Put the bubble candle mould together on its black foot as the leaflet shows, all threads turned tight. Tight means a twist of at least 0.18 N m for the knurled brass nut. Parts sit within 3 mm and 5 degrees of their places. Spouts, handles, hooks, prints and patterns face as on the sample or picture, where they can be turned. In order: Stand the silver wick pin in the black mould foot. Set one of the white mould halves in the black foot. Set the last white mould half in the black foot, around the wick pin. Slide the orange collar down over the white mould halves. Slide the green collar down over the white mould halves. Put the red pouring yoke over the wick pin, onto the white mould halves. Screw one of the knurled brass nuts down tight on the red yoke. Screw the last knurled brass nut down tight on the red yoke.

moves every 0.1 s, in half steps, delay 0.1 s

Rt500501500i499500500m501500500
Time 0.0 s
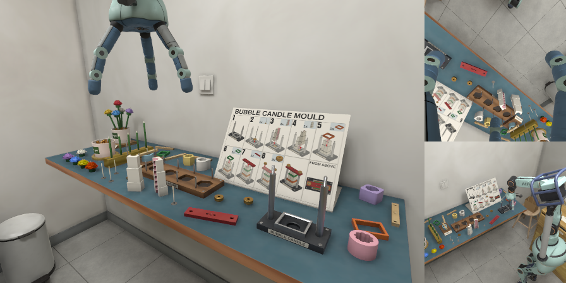C515 R470501357500600501409499542142t500418647i571541647m429541647e454422273

Rt500512500i490494500m510494500
R500500500500502500500
Rt500510499i491495499m509495499
Rt500507499i491495499m509495499
Rt500506500i490495500m510495500
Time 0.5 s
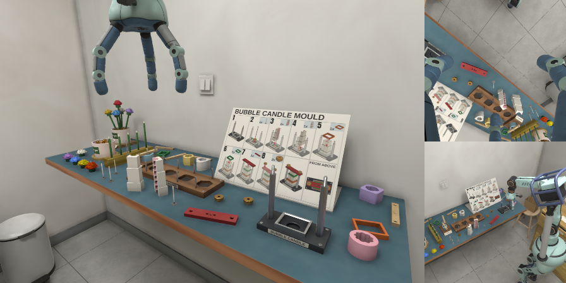C515 R470501357500600501409499543121t500431647i559534647m441534647e454422273

Rt500505500i490494500m510494500
Rt500506500i489494500m511494500
Rt500507500i490494500m510494500
Rt500508500i490494500m510494500
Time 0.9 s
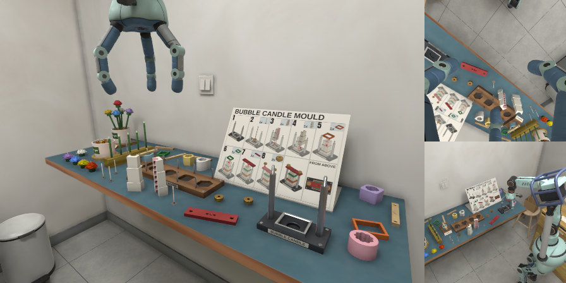C515 R470501357500600501409499542096t500439646i546527647m454527647e454422273

Rt500509500i490494500m510494500
Rt500509500i490494500m510494500 B502501500
Rt500509500i490494500m510494500 B509504500
Rt500511500i490494500m510494500 B521510500
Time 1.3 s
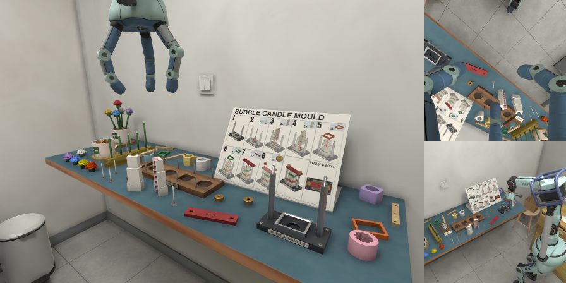C515 R470501357500600501409499542073t500449646i536521647m464521647e454422273

Rt500512500i489494500m511494500 B534516499
Rt500512500i496497500m504497500 B543521499
Rt500512500i495497500m505497500 B550525499
Rt500512500 B555527499
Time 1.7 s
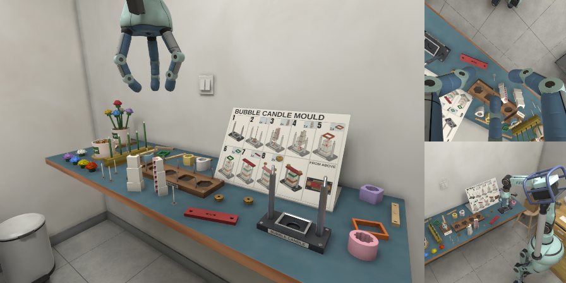C515 R470501375500600501410499543046t500465647i525514647m475514647e454422294

Rt500505499i490494497m510494497 B555527499
Rt500502500i498499500m502499500 B553525499
Rt500507498i491495497m509495497 B549523500
Rt500501500i503502501m497502501 B540519500
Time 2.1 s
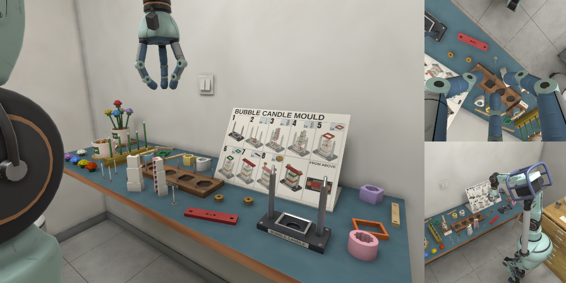C515 R470501398500600501410499543031t500473646i519511645m481511645e454422313

Rt500501501 B529514499
B517509499
hold
hold
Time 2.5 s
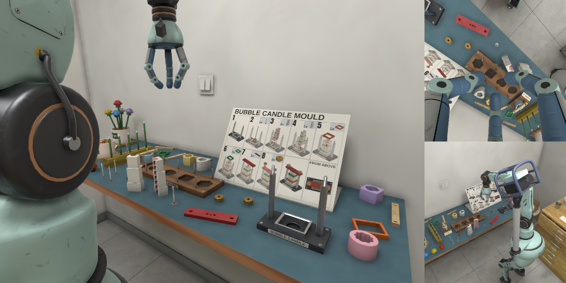C515 R470501414500600500410500543032t500475647i521512646m479512646e454422329

hold
hold
hold
hold
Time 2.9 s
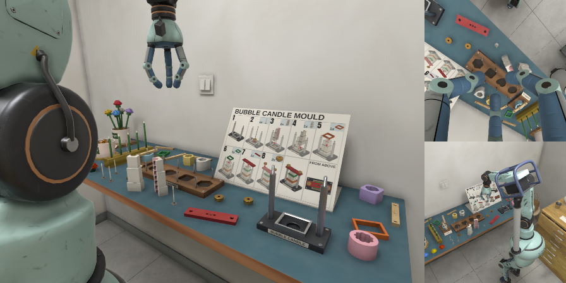C515 R470501413500600501410499543033t500475647i521512646m479512646e453422329

hold
R491502509
R479506523500502500500
R463524539500506500500
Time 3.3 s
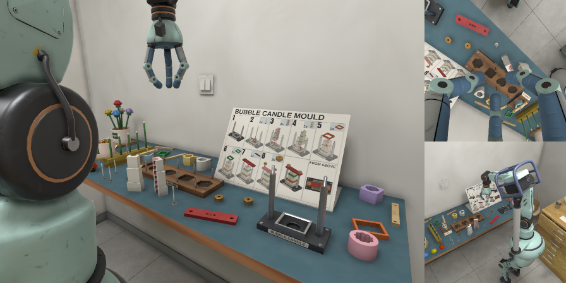C515 R468502415500600501410499543033t500475647i521512646m479512646e454422331

R450540551500510500500
R441554558500516500500
R439558562500518500500
R437558562500520500500
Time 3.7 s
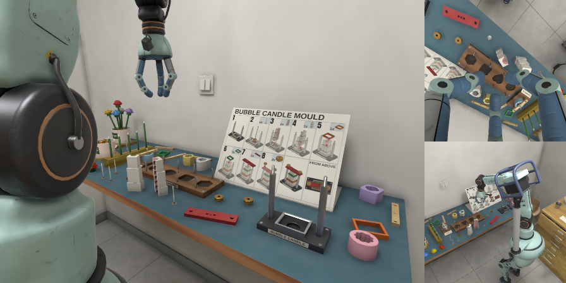C515 R459509424500600500413500550033t500475647i521512646m479512646e454424340

R437556562502520502500
R438556564502520502500
R438554564502518500500
R436554565502518500500
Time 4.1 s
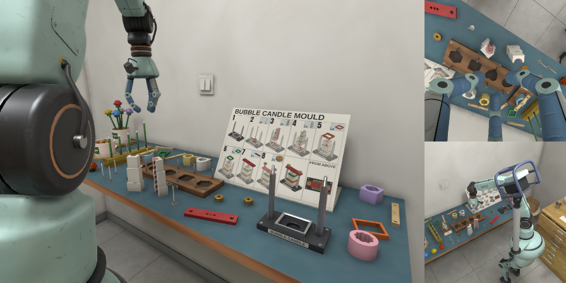C515 R443523439500600500423500563033t500475647i521512646m479512646e449433359

R436554565502520502500
R437552562500520502500
R437552562500518500500
R439552562502518500500
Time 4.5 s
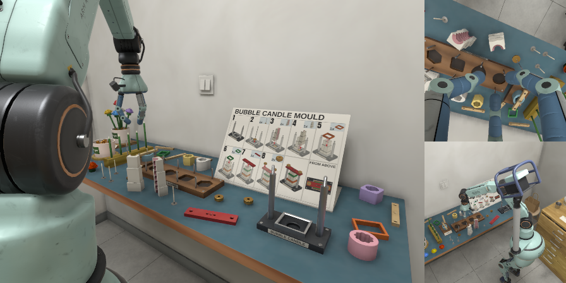C515 R429534453500600499433500574033t500475647i521512646m479512646e443444375

R443548560502518502500
R455538546502514502500
R468526530502508500500
R486512514502504500500
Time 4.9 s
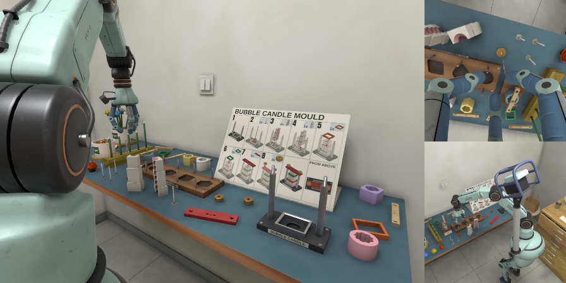C515 R418544465500600500441500581033t500475647i521512646m479512646e437455385

hold
hold
hold
R498518500t500506499i496498500m504498500
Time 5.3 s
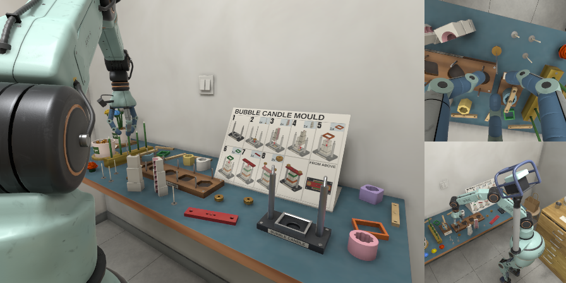C515 R417545466500600500442500582033t500475647i521512646m479512646e437455385

R498542500
R498568500t500505500i496498500m504498500
R498584500500500502500t500504500i496498500m504498500
R496592499i496498500m504498500
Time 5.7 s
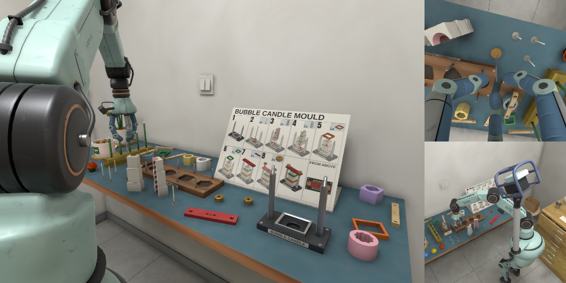C515 R417556466500600500442500582024t500481646i518510646m482510646e436460388

R496588499i498498499m502498499
R498574498t500505498i494496497m506496497
R500552500t500501499i498498499m502498499
R500534500t500504498i494496497m506496497
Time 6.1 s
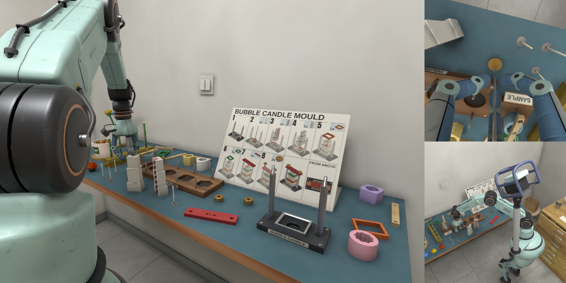C515 R416573465499600500442499582013t500486645i513507645m487507645e435467393

R500524500t500507497i491495495m509495495
Rt500508497i490495495m510495495
R500506500t500495503i506504504m494504504
Rt500496502i504502503m497502503
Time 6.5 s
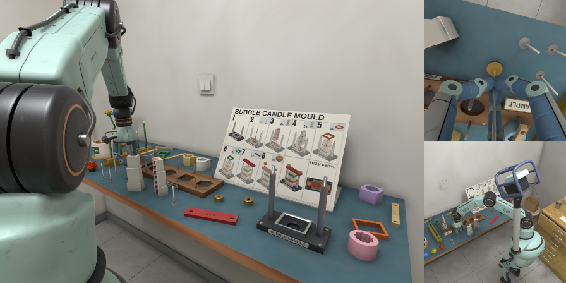C515 R416577466499600501442499582000t500491643i506504642m493504642e435468394

Rt500501500i499499500m502499500
Rt500504501i497498500m503498500
Ri497498500m503498500
Rt500504501i497498500m503498500
